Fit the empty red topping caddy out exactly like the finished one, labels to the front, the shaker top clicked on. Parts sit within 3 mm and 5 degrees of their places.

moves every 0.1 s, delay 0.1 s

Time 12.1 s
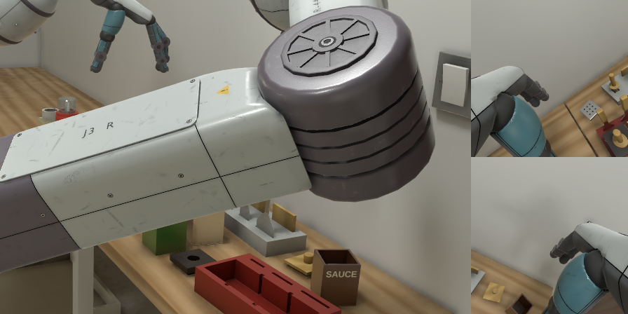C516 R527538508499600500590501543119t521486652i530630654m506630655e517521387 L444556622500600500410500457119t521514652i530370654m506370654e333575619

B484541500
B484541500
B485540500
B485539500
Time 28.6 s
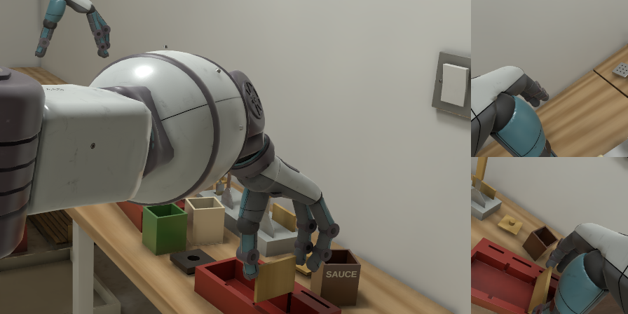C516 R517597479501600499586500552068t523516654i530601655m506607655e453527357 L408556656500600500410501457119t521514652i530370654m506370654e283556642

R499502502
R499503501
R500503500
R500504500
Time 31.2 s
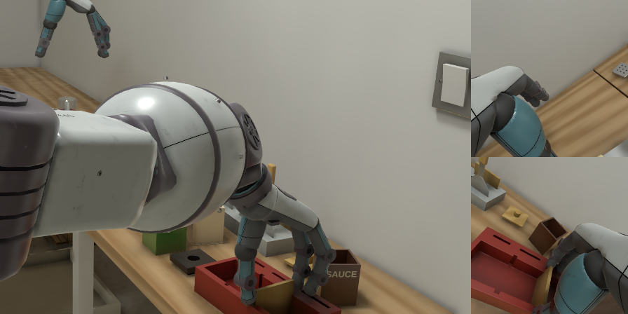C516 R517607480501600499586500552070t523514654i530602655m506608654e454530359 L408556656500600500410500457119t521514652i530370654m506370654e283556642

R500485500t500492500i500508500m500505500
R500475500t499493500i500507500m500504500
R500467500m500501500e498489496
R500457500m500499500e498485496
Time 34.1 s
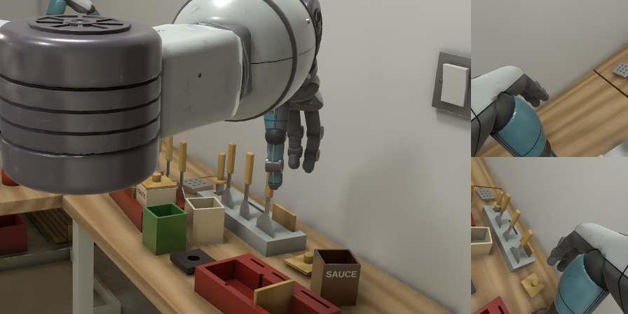C516 R521574514500600500539500592083t521506653i530610655m506610655e471523382 L408556656500600500410500457119t521514652i530370654m506370654e283556642

R505499537500480499500
R504500537500480500500
R504500537500481500500
R504499538500481500500
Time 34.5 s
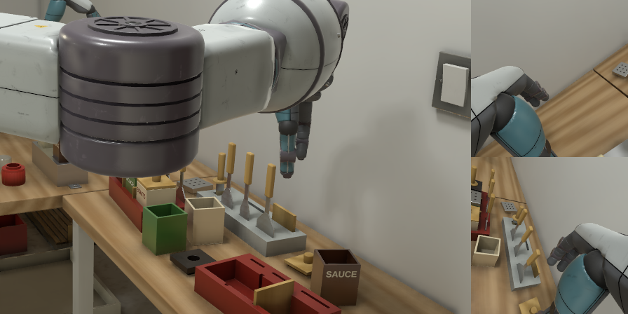C516 R522573528500600500512500599083t521506653i530610655m506610655e477524398 L408556656500600500410500457119t521514652i530370654m506370654e283556642

R504501537500481500500e512504548
R504501538500480500500e510503551
R504507537500480500500e508506553
R504514537500481500500e505510554
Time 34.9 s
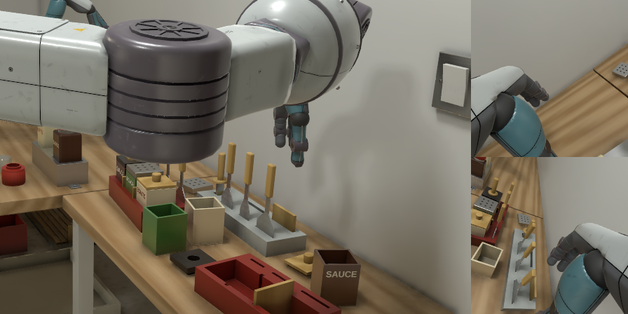C516 R524574543499600500484500599083t521506653i530610655m506610655e482527417 L408556656500600500410500457119t521514652i530370654m506370654e283556642

R504529531500484500500e502516548
R503541525500487499500e500520540
R502549514500492499500e498523524
R501548505e497523511
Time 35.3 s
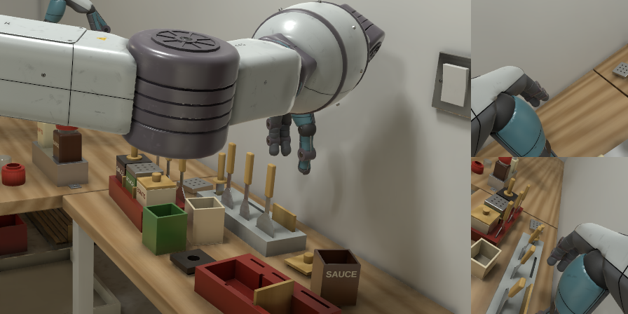C516 R525583557499600500462499592083t521506653i530610655m506610655e484532437 L408556657500600500410500457119t521514652i530370654m506370654e283556642

R501537500e498517503
R500525499
R499513500
hold
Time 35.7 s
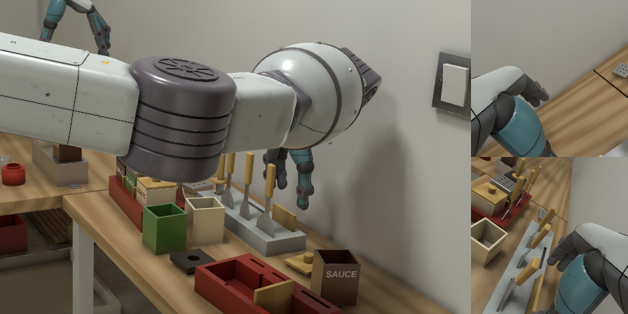C516 R526599558499600500459499591083t521506653i530610655m506610655e483540440 L408556656500600500410500457119t521514652i530370654m506370654e283556642

R500500500
hold
hold
R501506500499500500500t500502500i500498500m500498500
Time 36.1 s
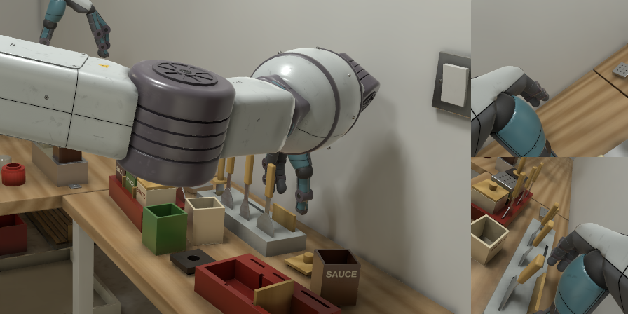C516 R526600558499600500459500591083t521506653i530610655m506610655e482540440 L408556656500600500410501457119t521514652i530370654m506370654e283556642

R501513500t500504501i500499500m500499500
R501518500t500509500i500496500m500497500
R501517499t500501500i500499500m500499500
R501511499t500503500i500498500m500498500
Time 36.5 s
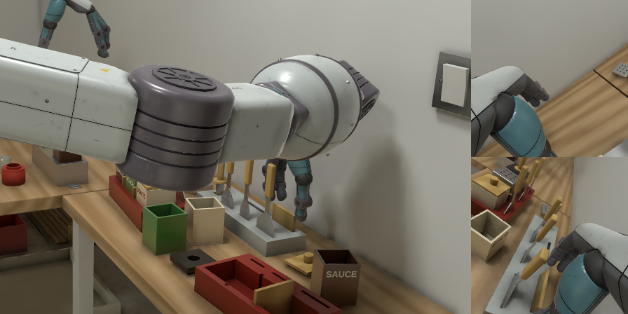C516 R526605558499600499459500591078t521510654i530608655m506609655e482542441 L408556656500600500410500457119t521514652i530370654m506370654e283556642

Rt500496500i500501500m499500500
Rm499500500
Rm500501500
Rm501500500
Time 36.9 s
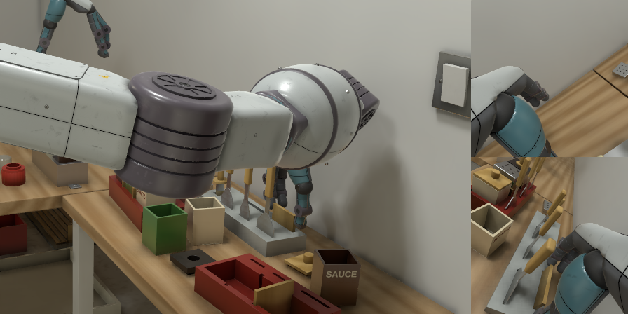C516 R526607558499600499459500591078t521509653i530608655m505607655e482544441 L408556656500600500410501457119t521514652i530370654m506370654e283556642

Rt502511500i500491500
Rt502511500
Ri500491500
Rt501505500i500491500
Rt501507500
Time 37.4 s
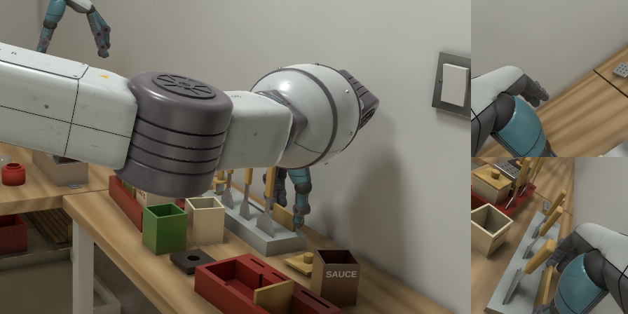C516 R526607558499600499459500591068t523516653i530602655m506608655e482544441 L408556656500600500410500457119t521514652i530370654m506370654e283556642

hold
R500500500
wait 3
R500492500
R500484500
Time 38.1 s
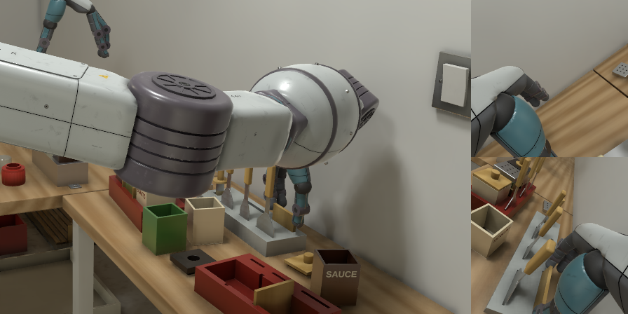C516 R526607558499600499459500591068t523516654i530601655m506608655e482544441 L408556656500600500410501457119t521514652i530370654m506370654e283556642

R500474500
R499469500e503482498
R500458500e504476498
R500449500e504473498
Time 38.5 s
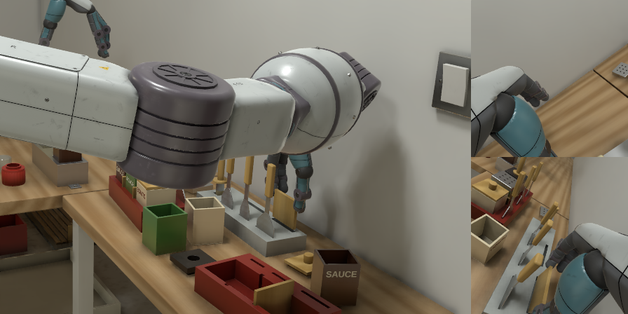C516 R526599558499600499459500591068t523516654i530601655m506607655e483540440 L408556656500600500410500457119t521514652i530370654m506370654e283556642

R499444500e503474499
R499442500499501500500e502472499
R498441496500503500500e502472493
R494447490500506501500e502474485
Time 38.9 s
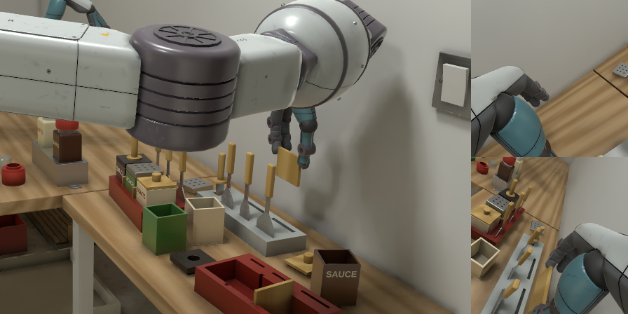C516 R526577558500600499459501591068t523516654i530601655m506607655e484529439 L408556656500600500410501457119t521514652i530370654m506370654e283556642

R489464478500511501500
R484485468500516500500
R481505461500520500500
R480512461500520500500e490500437
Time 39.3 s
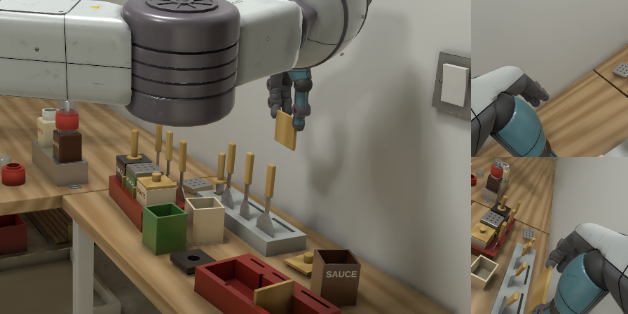C516 R522562550500600499473501596068t523516654i530601655m506607655e484521427 L408556657501600500410501457119t521514652i530370654m506370654e283556642

R480516462501520501500e488499441
R480515463501520501500
R481516463500520501500
R484515464500520500500
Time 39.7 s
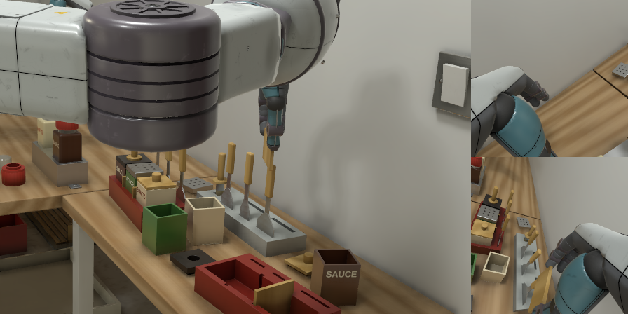C516 R514567535499600499501501600068t523516654i530601655m506607655e479521403 L408556656501600500410501457119t521514652i530370654m506370654e283556642

R487516466500520500500
R489516468500520500500
R492515470500520501500
R494516470500520501500e485499472
